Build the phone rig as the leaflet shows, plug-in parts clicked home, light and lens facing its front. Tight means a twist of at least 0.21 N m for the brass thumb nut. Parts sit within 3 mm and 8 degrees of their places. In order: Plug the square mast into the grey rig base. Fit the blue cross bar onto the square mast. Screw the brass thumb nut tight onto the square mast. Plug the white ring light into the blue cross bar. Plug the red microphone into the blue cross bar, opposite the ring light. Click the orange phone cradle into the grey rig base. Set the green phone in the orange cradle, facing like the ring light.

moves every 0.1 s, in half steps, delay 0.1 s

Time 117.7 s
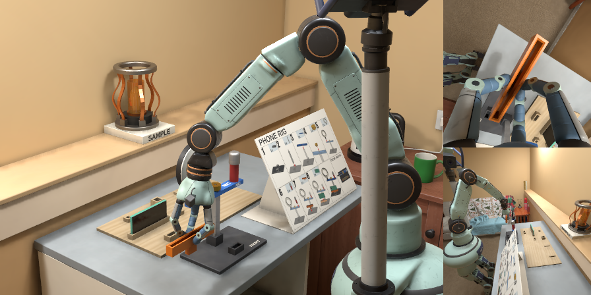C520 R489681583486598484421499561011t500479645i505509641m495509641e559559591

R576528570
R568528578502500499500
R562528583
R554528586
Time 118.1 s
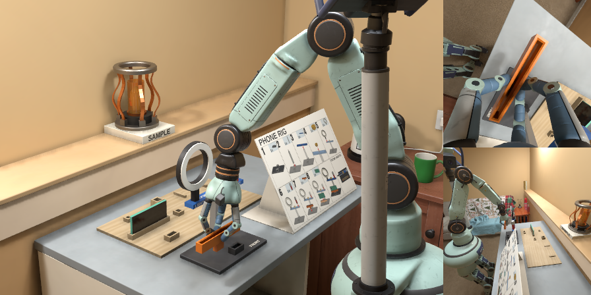C520 R505687599486598484421498561011t500479645i505509641m495509641e565557597

R547528589
R537524580
R526518563500502500500
R513512542
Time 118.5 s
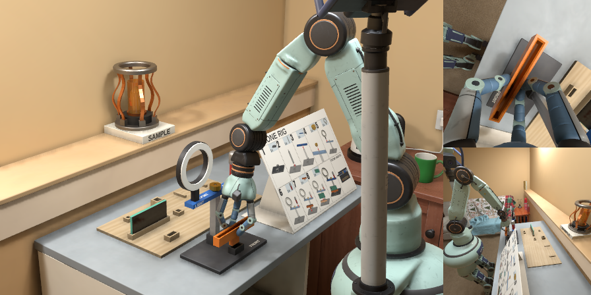C520 R513692616485598484421498561011t500479645i505509641m495509641e565559605

R506508526502500499500
R501504513
R500502506
hold
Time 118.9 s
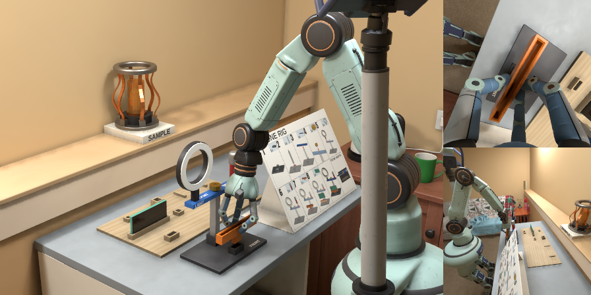C520 R514693620486598484421498561011t500479645i505509641m495509641e564560607

hold
hold
R497502499
R497506499
R500508500
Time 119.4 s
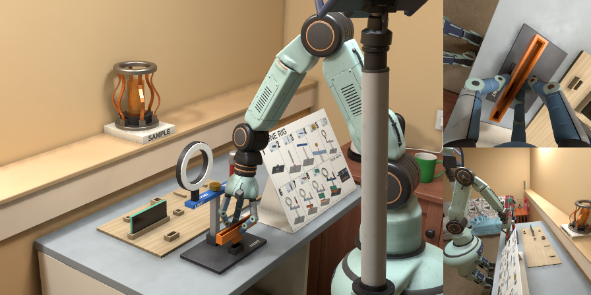C520 R513694620486598485421498561011t500479645i505509641m495509641e563560607

R500508500
R500508500
R498508501
R498508501
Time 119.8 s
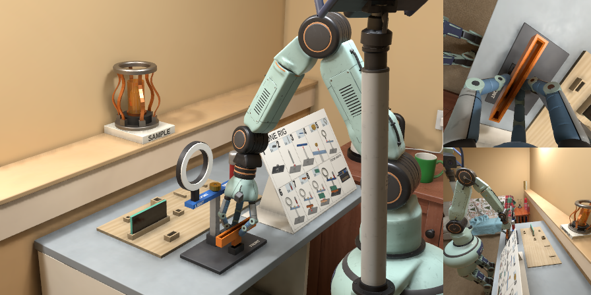C520 R513695620486598484421498561011t500479645i505509641m495509641e562561608

R500508500
R500510500
R500510500
R500510500
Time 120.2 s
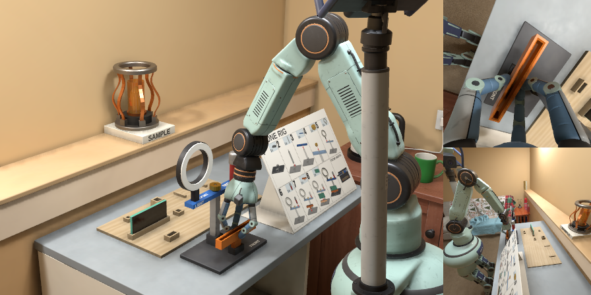C520 R513697620486598484421498561011t500479645i505509641m495509641e561562609

R500510500
R500510500
R500510500
R500510500
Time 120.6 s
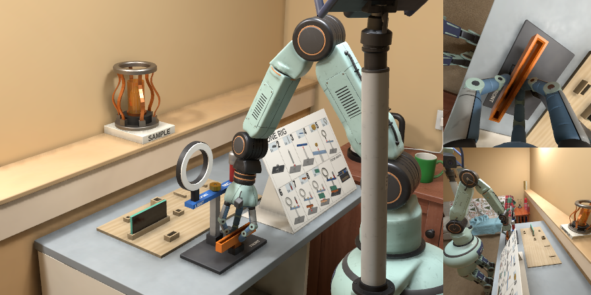C520 R513700620486598484421498561011t500479645i505509641m495509641e559563609

R500510500
R500508500
R500500500
hold
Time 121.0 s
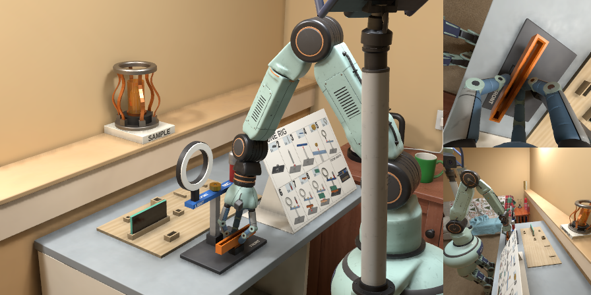C520 R513700620486598484421498561011t500480645i505509641m495509640e559564610

Ri473478471
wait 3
R500502500t500534478m526478473
R500504500i473478472
R500508500
R500512500
R500516500
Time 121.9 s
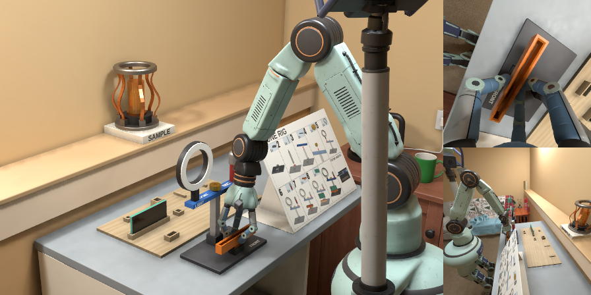C520 R513701620486598484421498561011t500480645i505509641m495509640e558564610

R500520500
R500522500i473478471m526478473
R500522500t500535477i472478470m526478472
R498522501502500499500
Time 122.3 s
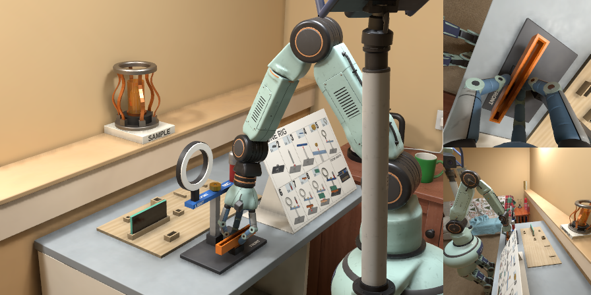C520 R513701620485598484421498561011t500480644i505510641m496510640e558564610

hold
hold
R498506501
R498494501
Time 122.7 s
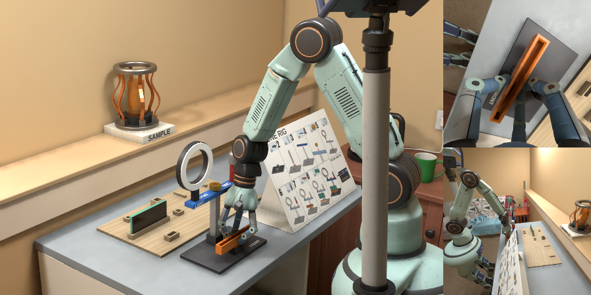C520 R513701620486598485421498561011t500480644i505510641m496510640e558564610

R499492503
hold
hold
R500500500500500500500
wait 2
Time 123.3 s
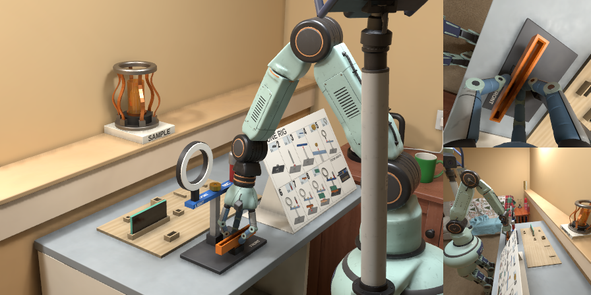C520 R513701620486598485421499561011t500480644i505510641m495510641e558564610

hold
Rt500522488i481485484m518485485
R500498500t500504498i496497498m504497498
R498496501t500498500i502501500m498501500
Rt500497500i504502500m496502500
Rt500493500i511505501m490504501
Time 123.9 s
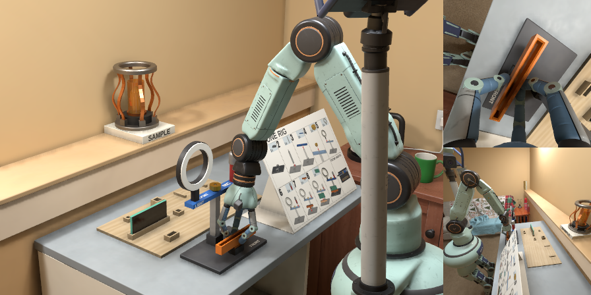C520 R513700620486598485421498561017t500476645i507511642m493511641e559564610

Rt500491500i514504503m486504503
Rt500492501i514503504m485503504
Rt500498501i511501503m489502504
Ri507501502m493501502
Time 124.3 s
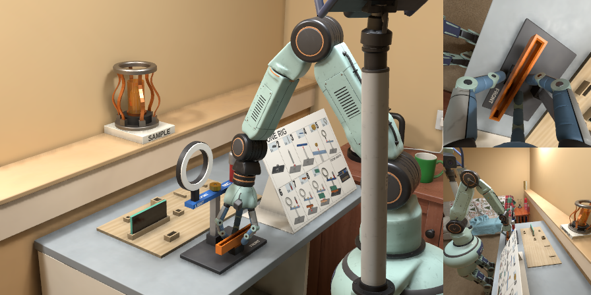C520 R513700620486598485421498561040t500468646i522514645m478514645e559564609

Rm497501501
Rm498500501
R500498500
hold
hold
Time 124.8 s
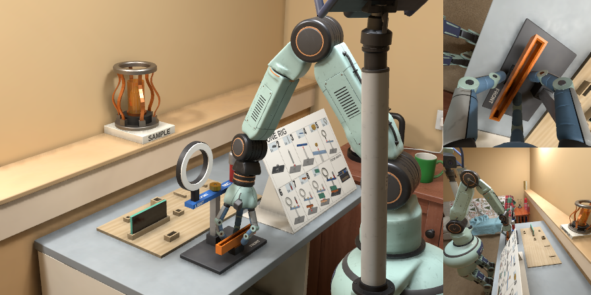C520 R513700620486598485421498561043t500470646i525515646m474515647e559564609

hold
R503482501t500498501i502501501m498501500
R503462503
R505438502i502501500
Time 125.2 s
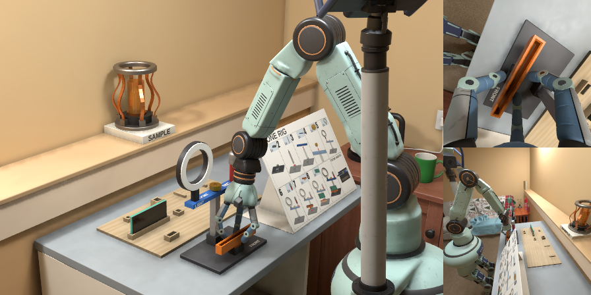C520 R513696620486598485421498561046t500468647i527516647m473515647e562561608

R509422501502498499500
R520408501507488497500
R531402502509476496500
R541402505512462497500
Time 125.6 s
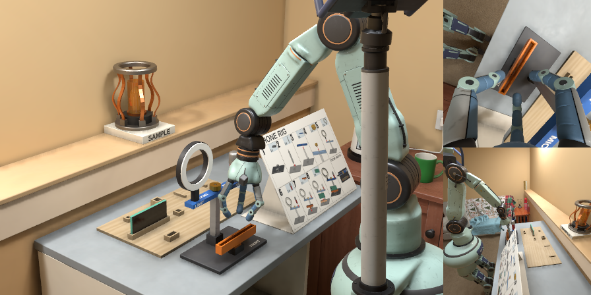C520 R518677620488599488416497554048t500468647i528516646m472516647e577553599

R544402508514452497500
R538402515513446495500
R529402523513440495500
R508406536512434493500
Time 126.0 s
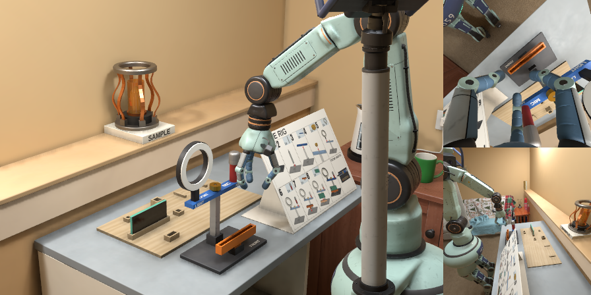C520 R526656624494600495402495517048t500468647i528516646m472516647e594549590

R488412546510432494500
R463432552509432494500
R442450554507430495500
R426470552503428497500
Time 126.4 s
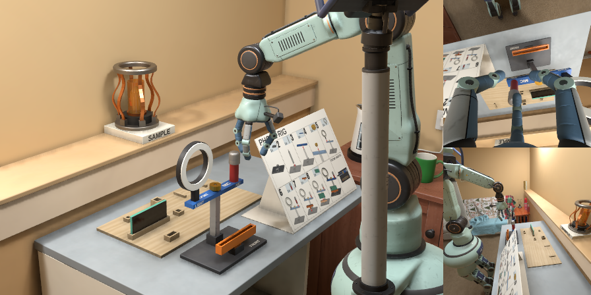C520 R520640634499600500406499467048t500468647i528516646m472516647e590549592

R420486548502430499500
R419500544500432500500
R418508538501432502500
R418518533501430502500
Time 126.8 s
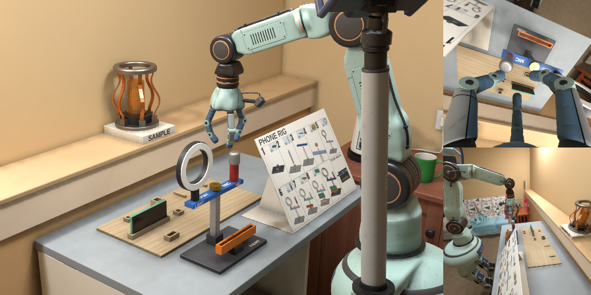C520 R503638644500600500435500424048t500468647i528516646m472516647e575554601

R420526531501430502500
R420534526501432502500
R418542522503432501500
R421550519503430501500
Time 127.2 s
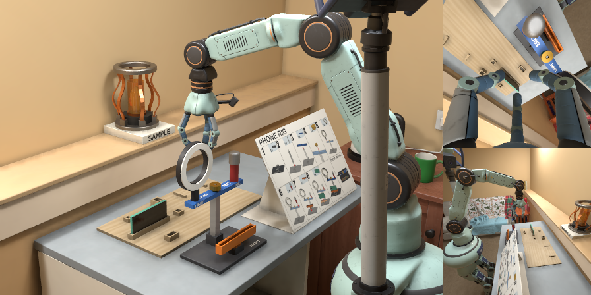C520 R485645650500600500481500402048t500468647i528516646m472516647e559563609

R422556516501430502500
R423564512501432502500
R425572507501432502500
R429580501501434502500
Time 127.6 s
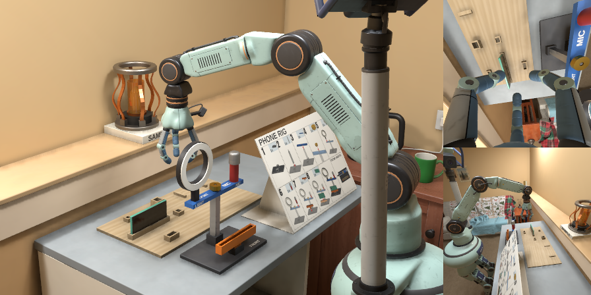C520 R467660653500600500538500408048t500468647i528516646m472516647e544577614

R435584499501438502500
R439592494501442502500
R449594491501448502500
R461582490501460502500
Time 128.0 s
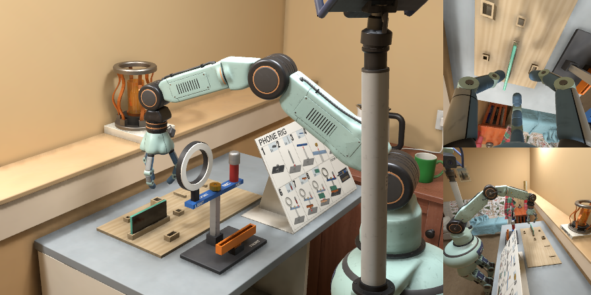C520 R456677652500600500569500428048t500468647i528516646m472516647e532592617

R474564489501472502500
R486544493501482502500
R494528496500490500500
R499514498
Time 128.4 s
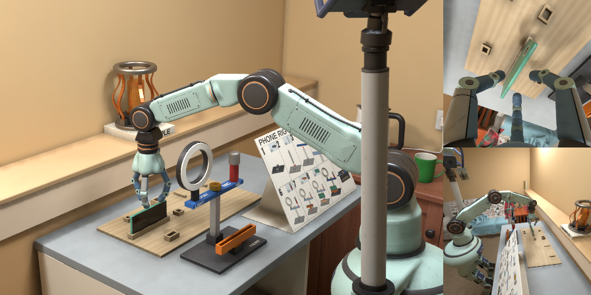C520 R452688650500600501580501440048t500468647i528516646m472516647e527599617

R500506500
R500500500
hold
hold
R501512497t500507500i495497500m505497500
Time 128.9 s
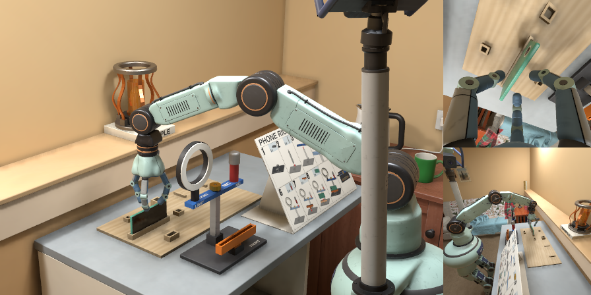C520 R452689650499600501580501440048t500468647i528516646m472516647e527599617

R501524497t500513500i490494500m511494500
R501532497t500513499i490494500
R501530497t500513500i490494500m511494500
R501524497499500498500t500506500i490494500
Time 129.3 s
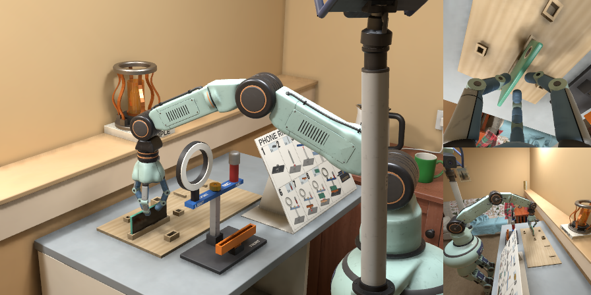C520 R452694649500600501580501440023t500482647i518511647m482510647e526601617

R500514500t500505500i496497500m505497500
R498506501t500501500i495497500m504497500
Rt500506498i495497497m506496497
Rt500512494i487493492m513492492
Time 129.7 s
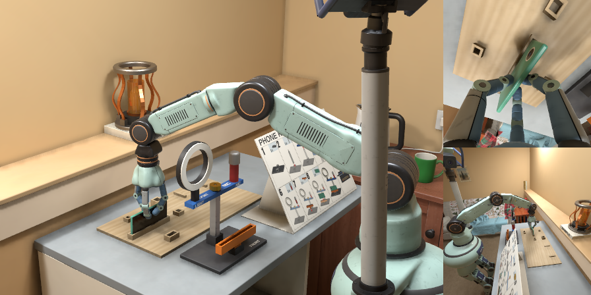C520 R452696649500600500580500440013t500485647i512507647m488507647e526603618

Rt500518490i482489487m519489486
Rt500516491i486490490m515490489
Rt500517490i490489492m511489491
R502498499
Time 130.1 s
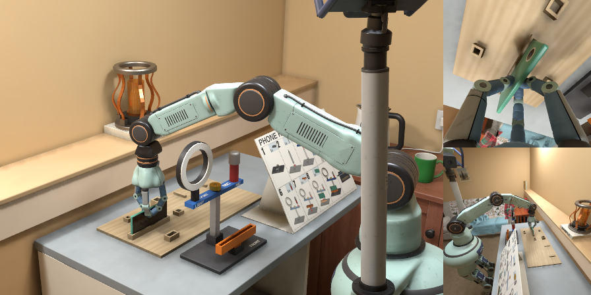C520 R452696649500600500580500440004t500487646i506507643m494507643e526603618

Ri491488492m510488492
hold
R500496500
R500492500
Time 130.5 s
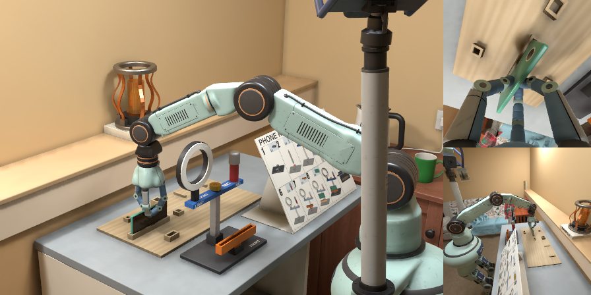C520 R452696649500600500580500440004t500487646i507506643m494506644e526603618

R502486499i492487492m509487492
R502478499
R500474500
R500476500t500517491i487491490m513490490
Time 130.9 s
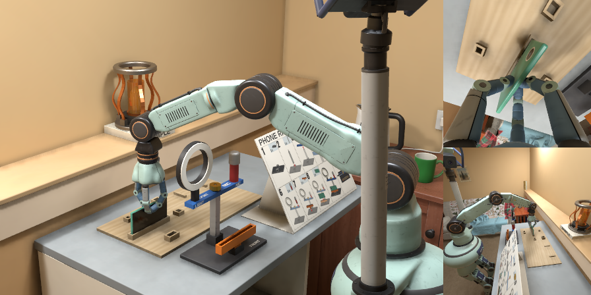C520 R452692649500600500580500440004t500487646i507506643m494506644e527601617

R500482500
R500488500
R500494500
hold
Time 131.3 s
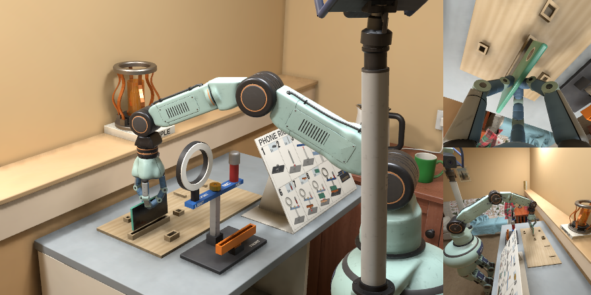C520 R452690649500600500580500440004t500487646i506506643m494506643e527600617

hold
R505478496500508500500
R510452492500516500500
R524428484500528500500i488490491
R538414478500538500500
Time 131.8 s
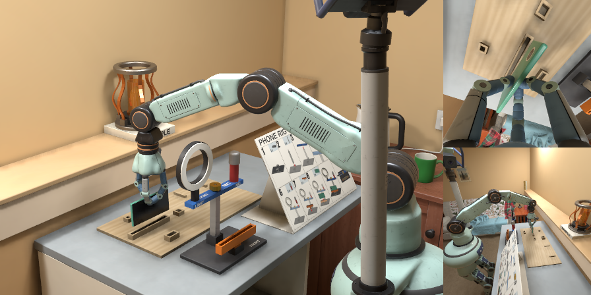C520 R453683648500600500574500433004t500487646i506506643m494506643e530593615

R550408475498548501500
R558412478498552501500
R562416483498558501500
R565416489497562499500
